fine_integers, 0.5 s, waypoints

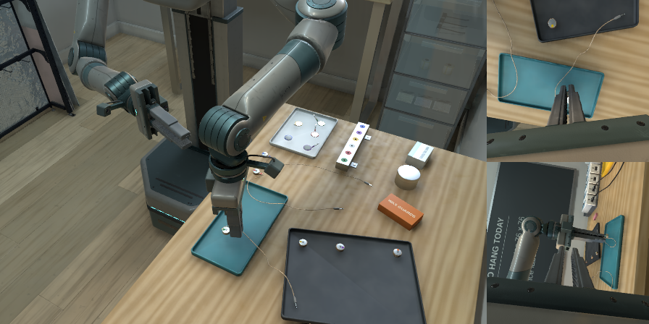R 590 394 173, 34 94 0, 0 0 -100, 16. L 659 560 44, -2 5 -100, 94 33 -1, 5. Camera 1120 831 721, -65 -36 -67, -48 88 0
58966,39420,17325,-15547,2749,-2680,1575,65876,55980,4361,-17864,-25273,-400,475

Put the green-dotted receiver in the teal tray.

58874,39367,17357,-15528,2733,-2671,1575,67975,55306,1885,-17738,-25392,-492,13
